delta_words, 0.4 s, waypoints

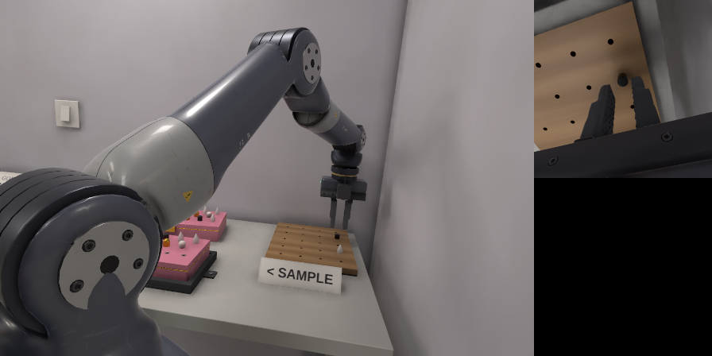R 206 256 746, 0 100 0, 99 0 -17, 21. Base. Camera 1174, 1 19 98, 100 -6 0

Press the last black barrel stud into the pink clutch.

R down 26 B500500500
